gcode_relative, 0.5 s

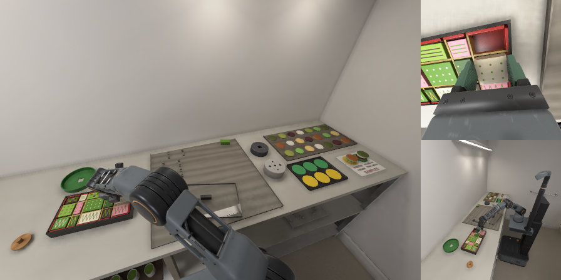R 547 390 57, 35 -1 -94, -5 -100 -1, 59. Base. Head -18 37. Camera 23 140 682, 76 -25 -60, -31 -95 0

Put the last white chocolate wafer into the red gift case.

G91 G1 X0.1 Y-0.5 Z-0.8 A0.0 B0.0 C0.5 S66.2
